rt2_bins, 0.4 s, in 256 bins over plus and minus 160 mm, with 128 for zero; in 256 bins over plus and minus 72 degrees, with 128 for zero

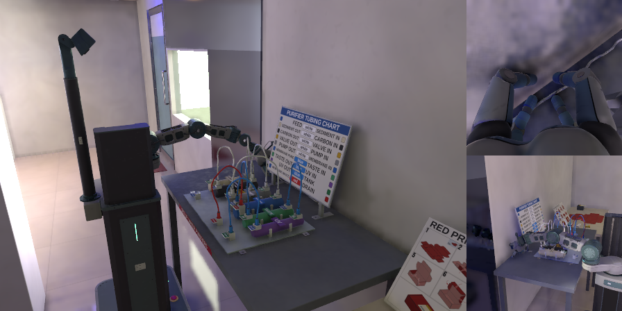R -52 -824 32, -44 -60 -67, -29 80 -52, 47, tips 0 -31 157, 35 0 158, 0 35 157, -34 0 157. Base. Camera -1597 119 728, 87 -37 -32, -40 -92 -2

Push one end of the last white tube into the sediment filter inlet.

0 128 128 128 128 128 128 170 128 125 129 128 128 128 128 128 128 128 128 128 128 128 128
